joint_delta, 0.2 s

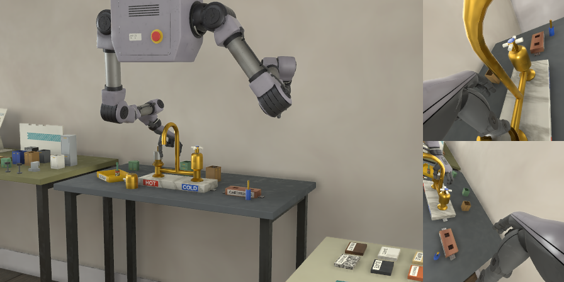R joints -8 38 133 45 -79 -4, 409 -307 359, 0 0 -100, 85 53 0, 96, tips 15 -12 123, 26 105 124, 5 106 125, -16 106 122, -40 102 103. L joints 3 6 91 33 -69 -49, 464 234 145, 0 0 -100, -71 71 0, 67, tips 21 -11 125, 25 -93 126, 5 -93 125, -11 -40 66, -27 -38 59. Torso joints 713. Base. Camera -1669 -1039 561, 89 44 -14, 44 -90 0

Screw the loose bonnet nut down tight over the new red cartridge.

R504495499498495498500 L508540481546509488511t495512499i500500500m500500500r500500500l500500500 B500500500
